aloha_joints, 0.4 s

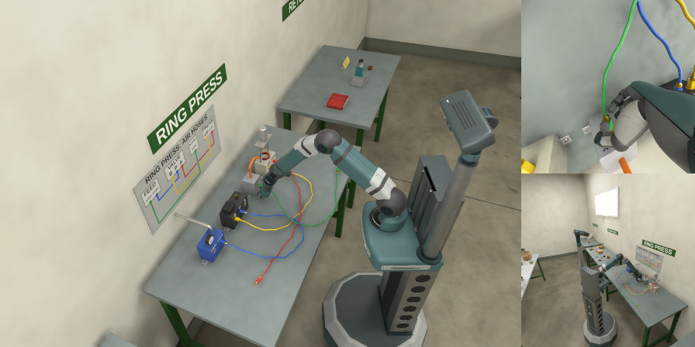R joints 30 49 95 6 -123, 592 -356 50, 33 -78 -53, 26 62 -74, 12, tips 17 28 106, 17 66 108, 6 44 74. Torso joints 661. Base. Camera 453 1008 1473, 7 -71 -70, -100 -4 -7
[0.532, 0.859, 1.659, 0.108, -2.155, 0.13, 0.017, 0.028, 0.106, 0.017, 0.066, 0.108, 0.006, 0.044, 0.074, 0.661, 0.000, 0.000, 0.000]

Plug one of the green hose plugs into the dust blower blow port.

[0.532, 0.856, 1.663, 0.104, -2.160, 0.04, 0.018, 0.032, 0.106, 0.019, 0.058, 0.108, 0.006, 0.044, 0.075, 0.661, 0.000, 0.000, 0.000]
